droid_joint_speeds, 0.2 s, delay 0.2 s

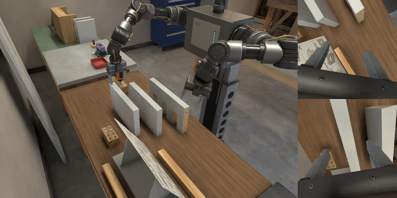R joints 107 5 -129 63 -63 32 -120, 647 -149 277, 0 0 -100, -100 1 0, 77. L joints 117 56 -113 116 -64 24 17, 468 294 347, 0 -37 -93, -69 68 -27, 72. Torso joints 807. Base. Camera 1056 888 937, -42 -69 -59, -85 52 -1

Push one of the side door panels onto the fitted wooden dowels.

[-0.33, -0.23, -0.05, -0.27, 0.14, -0.11, 0.08, 0.30, 0.00, -0.01, 0.00, 0.01, 0.00, 0.00, 0.02, 0.35, 0.000, 0.000, 0.000, 0.00]
